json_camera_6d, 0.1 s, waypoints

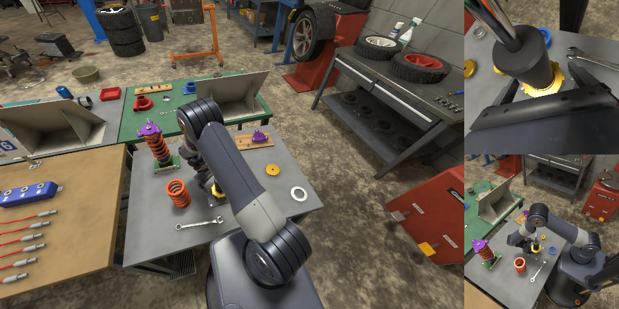R -57 156 794, 58 77 24, -61 62 -49, 104. Base. Head -16 52. Camera 801, 0 -62 -79
{"arm": {"position": [-0.057, 0.156, 0.794], "rotation": [0.532, -0.140, -0.835, -0.612, 0.617, -0.494], "gripper": 0.104}, "base": [0.000, 0.000, 0.000], "head": [-0.272, 0.902]}

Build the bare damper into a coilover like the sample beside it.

{"arm": {"position": [-0.057, 0.157, 0.794], "rotation": [0.569, -0.175, -0.803, -0.533, 0.665, -0.523], "gripper": 0.072}, "base": [0.000, 0.000, 0.000], "head": [-0.281, 0.896]}
